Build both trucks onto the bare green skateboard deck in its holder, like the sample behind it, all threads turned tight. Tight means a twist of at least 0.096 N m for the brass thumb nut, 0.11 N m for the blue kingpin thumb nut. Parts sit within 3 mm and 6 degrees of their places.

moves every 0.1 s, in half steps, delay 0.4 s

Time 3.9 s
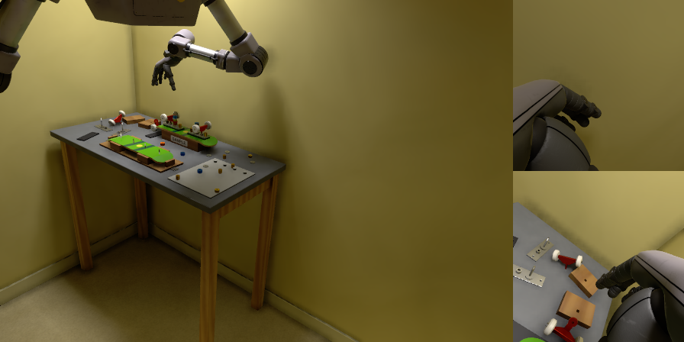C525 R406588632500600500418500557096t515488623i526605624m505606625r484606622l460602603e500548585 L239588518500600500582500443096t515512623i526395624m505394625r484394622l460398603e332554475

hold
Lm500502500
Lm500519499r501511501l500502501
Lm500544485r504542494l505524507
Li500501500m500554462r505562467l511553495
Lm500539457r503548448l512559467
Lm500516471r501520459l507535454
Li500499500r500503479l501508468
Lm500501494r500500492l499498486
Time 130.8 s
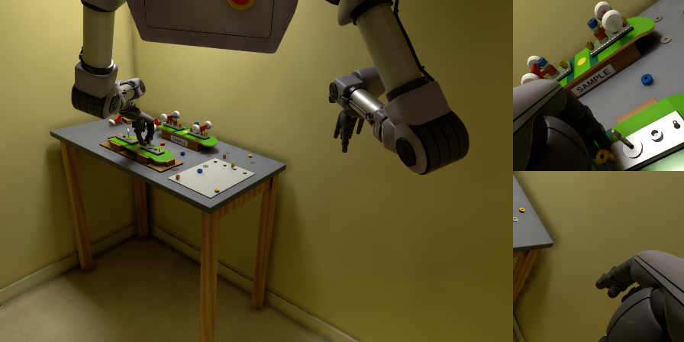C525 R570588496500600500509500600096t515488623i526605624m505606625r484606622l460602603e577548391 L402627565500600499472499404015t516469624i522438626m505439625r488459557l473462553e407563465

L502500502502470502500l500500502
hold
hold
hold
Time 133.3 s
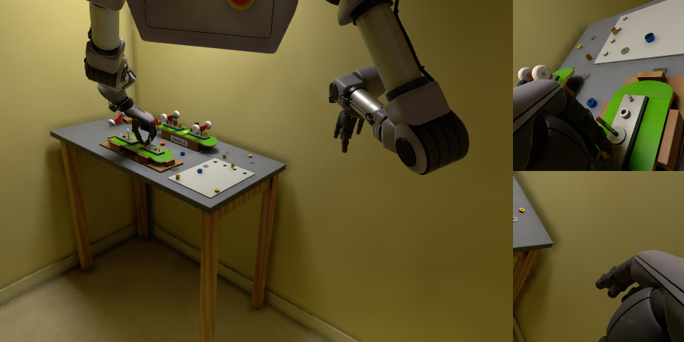C525 R570588496500600500509500600096t515488623i526605624m505606625r484606622l460602603e577548391 L402627565500600500403500475005t515464624i521444626m505444625r488459557l473462552e402547493

L500500502500492500500t500496499i500502499m500502499l500499500
L500500502500458500500t500501500i500500499m500499500r500501500l500501500
L500500502500422500500i500499500r500501500l500501501
L500500500500398500500m500499500
L502500502502388500500t500501500i500499500m500499500
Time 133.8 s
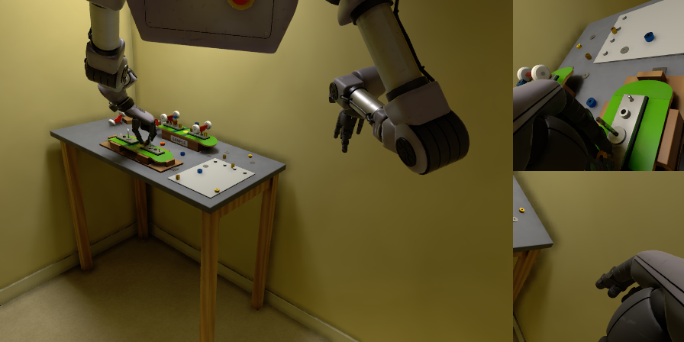C525 R570588496500600500509500600096t515488623i526605624m505606625r484606622l460602603e577548391 L402627565500600500403500475005t515464624i521444626m505444625r488458556l472461551e402548493

L502500500502384500500t500503500i500498500m500497500
L502498500502384500500t500503500i500498500m500497500
L502498502502386500500i500498500
L501500504502388502500t500500499i500498500m500499500r500500502l500500501
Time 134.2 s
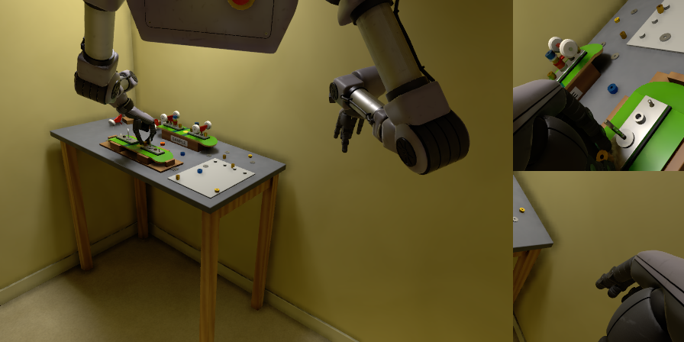C525 R570588496500600500509500600096t515488623i526605624m505606625r484606622l460602603e577548391 L402627565499600499431499428009t515466624i521441626m505442625r488459556l473461552e402559472

L502500502502396502500t500499500i500498499m500499500r500501505l500501504
L504498503504432503500r500502506l500501505
Lr500501506l500501505
Lr500500505
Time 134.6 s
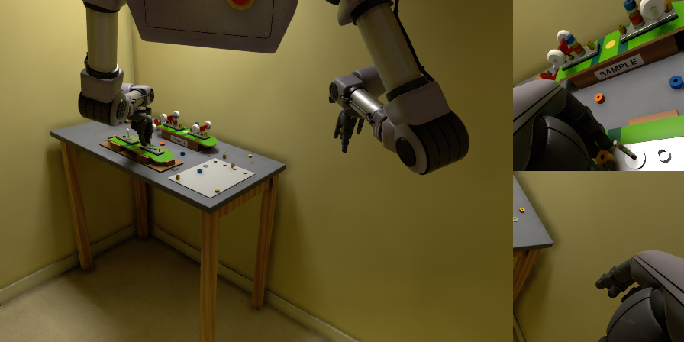C525 R570588496500600500509500600096t515488623i526605624m505606625r484606622l460602603e577548391 L402627565501600499503499400015t515469624i522439626m505439625r488459556l473461552e415565463

Lt500501500l500500502
Lt500498500i500501500m500502500
Lt500495500i500504500m500505500l500500501
L500502500498502500500
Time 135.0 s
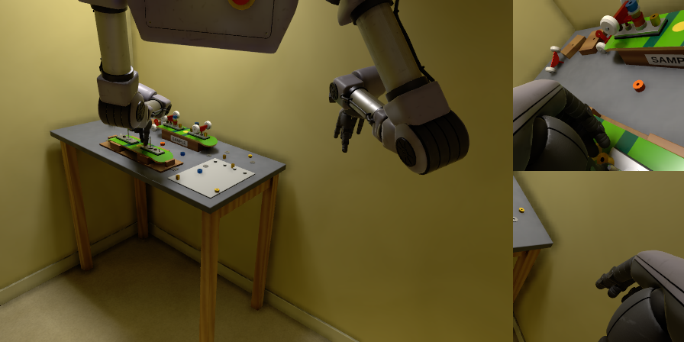C525 R570588496500600500509500600096t515488623i526605624m505606625r484606622l460602603e577548391 L403627566500600500542500409015t515468624i522437625m505438625r489460564l473462558e421566463

Lt500500499i500504500m500505500
L498500500500512500500t500501500i500504500m500501500
L500502498500550500500i500504500m500499500
L498502498500588500500i500505500
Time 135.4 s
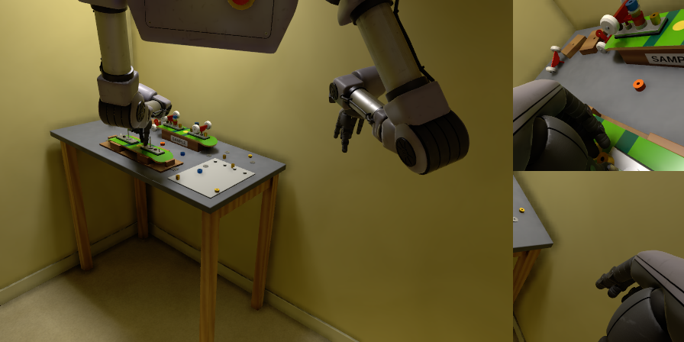C525 R570588496500600500509500600096t515488623i526605624m505606625r484606622l460602603e577548391 L403627566500600500542500409011t515466625i522440625m505442625r489460566l473462559e421566463

L496500497500606500500t500496499i500501499m500503499
L496500497500612500500t501488497i500505498m500507498r500500498l500500498
L498498500500614498500t502481494i499508497m500510496r500500497
L498498502500618498500t502481493i499510496r500500497l500500497
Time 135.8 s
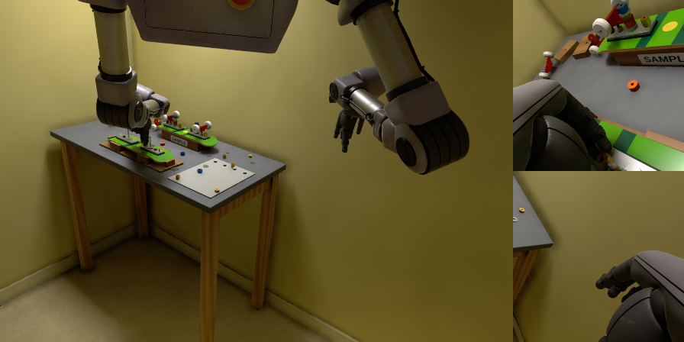C525 R571588496500600500509500600096t515488623i526605624m505606625r484606622l460602603e577548391 L403627566500600499528500404010t515467625i521443625m505442626r489460566l473462559e418566463

L498498502500614498500t501481493i499511496m500510496r500500497
L498498502500608498500r500500497l500500498
L498498502498594498500r500500497l500500498
L498496502498558500500r500499497l500500498
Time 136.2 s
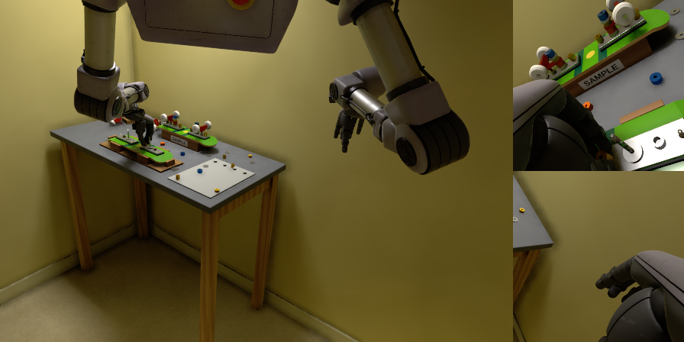C525 R570588496500600500509500600096t515488623i526605624m505606625r484606622l460602603e577548391 L402628565499600499454499411005t516464624i521444625m505445625r489460564l473462558e404562467

hold
L500498500500504500500m500509495r500499498l500499498
Lt500484494i499510496m500508496r500499498l500499498
Lt499487496i499508497m500506497l500499498
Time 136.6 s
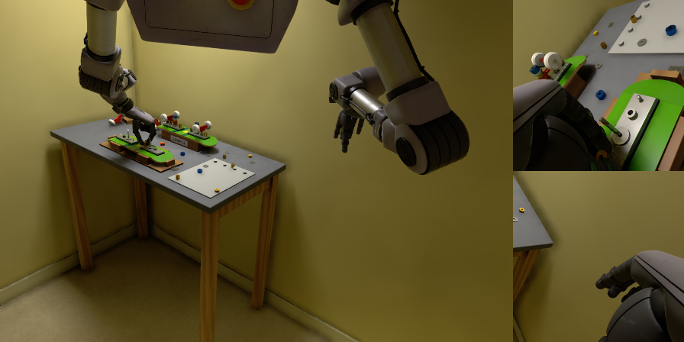C525 R571588496500600500509500600096t515488623i526605624m505606625r484606622l460602603e577548391 L402628565500600500404500471004t516464624i521444625m505445625r489460560l473462555e402548492

Lr500499499
Lr500499499l500499499
Lt500486495
L498496502
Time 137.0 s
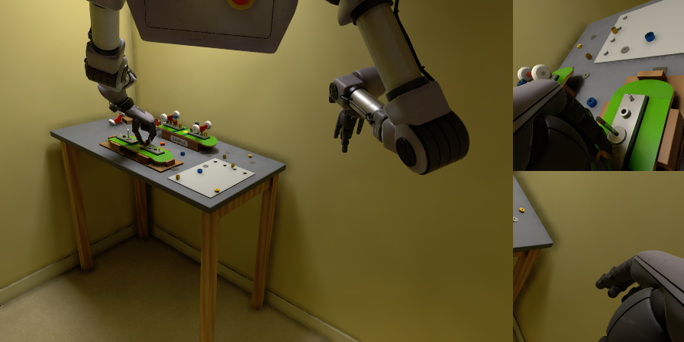C525 R570588496500600500509500600096t515488623i526605624m505606625r484606622l460602603e577548391 L402628565500600500403500475005t516464624i521444625m505445625r488458557l473461552e402548493

hold
hold
L500498502m500507496l500499500
Lt500493498i500504499m500504498
